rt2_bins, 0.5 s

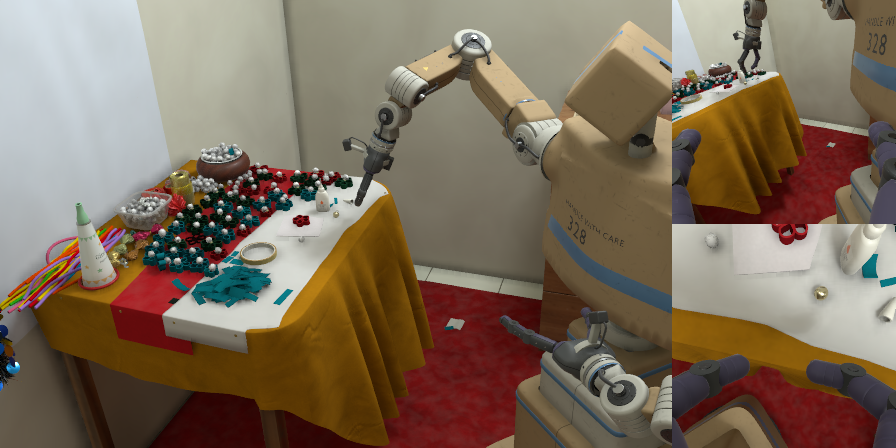R 358 -553 75, 33 -19 -92, -57 -82 -3, 40, tips 0 -33 134, 0 23 131. L 304 106 131, -16 -99 -7, -98 16 -13, 126, tips 0 75 146, 0 -74 147. Camera 945 878 869, -30 -82 -49, -92 38 -8

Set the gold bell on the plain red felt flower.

0 139 101 119 117 119 78 196 128 133 128 128 128 128 128 128 128 128 128 128 0 128 128 128 128 128 128
